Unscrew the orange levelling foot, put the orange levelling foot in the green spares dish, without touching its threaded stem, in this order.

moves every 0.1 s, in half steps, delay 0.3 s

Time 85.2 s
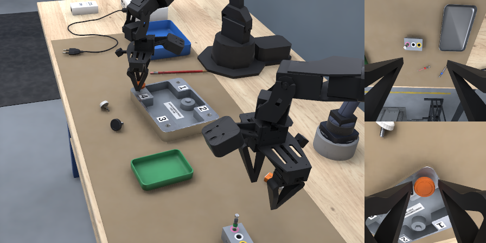C536 R482666516500600498509502600039 L541635385501600500533500406066

R494476495493660501500
R495476493493660501500
R494476495493660501500
R494476495493660501500
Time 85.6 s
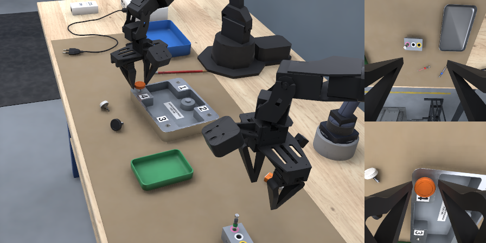C536 R481666516500600498583501555039 L541635385501600500533500406066

R494476495493660501500
R494476495493658501500
R494476495493658501500
R494476495493660501500
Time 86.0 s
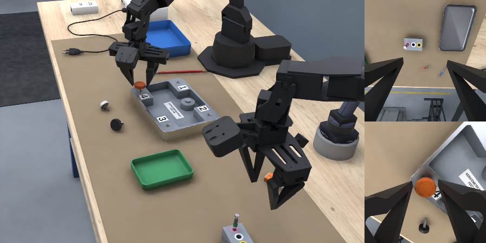C536 R481666516500600498598500480039 L541635385501600500533500406066

R495476493493660501500
R495476493493660501500
R495476493493658501500
R494476495493658501500
